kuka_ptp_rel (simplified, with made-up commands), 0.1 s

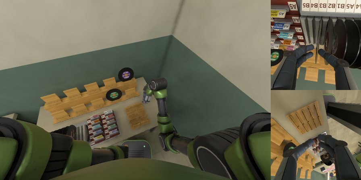R joints -12 5 126 10 -102 -160, 441 -79 324, -25 28 -93, -97 -8 24, 12, tips 0 -15 145, 12 14 147, -12 14 147. L joints 88 -27 124 14 -55 -154, 183 515 183, 50 7 -86, -26 96 -7, 11, tips 0 15 145, 12 -13 146, -12 -14 147. Torso joints 823. Base. Camera 103 -1 974, 56 -1 -83, -2 -100 0

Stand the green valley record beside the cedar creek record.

R: GRIP(11.2)
L: PTP_REL {A1 -0.91, A2 0.02, A3 1.58, A4 -0.58, A5 -1.43, A6 0.93}
L: GRIP(11.7)
